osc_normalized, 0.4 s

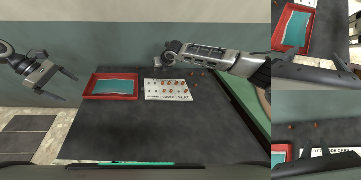R 589 -149 82, 51 6 -86, 13 -99 0, 28. L 369 295 146, -3 -57 -82, -100 6 0, 109. Base. Head 0 52. Camera 115 0 460, 61 0 -79, 0 -100 0

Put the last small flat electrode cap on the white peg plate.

[0.279, 0.427, -0.009, -0.005, -0.008, 0.130, 0.49, 0.000, 0.000, 0.000, 0.000, 0.000, 0.000, -0.98, 0.000, 0.000, 0.000, 0.000, 0.000]
